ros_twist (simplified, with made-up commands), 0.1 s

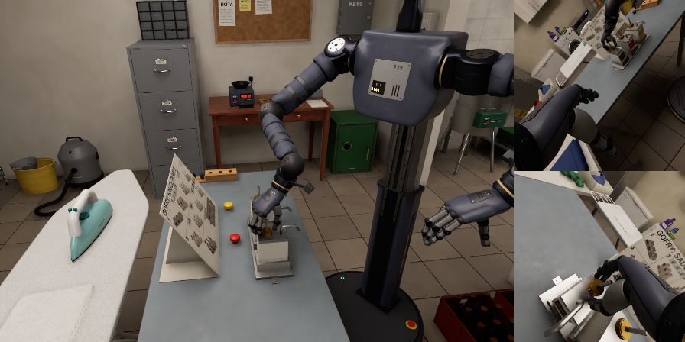R 555 -90 151, -1 -1 -100, 99 -14 0, 38, tips 15 20 124, 24 74 125, 6 74 125, -10 42 63, -22 39 58. L 419 380 327, 0 0 -100, -57 82 0, 96, tips 15 12 123, 21 -106 124, 4 -106 125, -13 -107 122, -28 -104 102. Base. Camera 1128 551 807, -57 -68 -46, -76 65 -2

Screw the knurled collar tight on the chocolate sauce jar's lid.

right_twist: {linear: {x: -0.004, y: 0.001, z: 0.000}, angular: {x: -0.02, y: 0.01, z: 1.95}}
right_gripper: {position: 0.038}
right_thumb: {thumb_x: 0.000, thumb_y: 0.000, thumb_z: 0.000}
right_index: {index_x: 0.000, index_y: 0.000, index_z: 0.000}
right_middle: {middle_x: 0.000, middle_y: 0.000, middle_z: 0.000}
right_ring: {ring_x: 0.000, ring_y: 0.000, ring_z: 0.000}
right_little: {little_x: 0.000, little_y: 0.000, little_z: 0.000}
left_twist: {linear: {x: 0.000, y: 0.000, z: 0.000}, angular: {x: 0.00, y: 0.00, z: 0.00}}
left_gripper: {position: 0.096}
left_thumb: {thumb_x: 0.000, thumb_y: 0.000, thumb_z: 0.000}
left_index: {index_x: 0.000, index_y: 0.000, index_z: 0.000}
left_middle: {middle_x: 0.000, middle_y: 0.000, middle_z: 0.000}
left_ring: {ring_x: 0.000, ring_y: 0.000, ring_z: 0.000}
left_little: {little_x: 0.000, little_y: 0.000, little_z: 0.000}
cmd_vel: {linear: {x: 0.000, y: 0.000}, angular: {z: 0.00}}
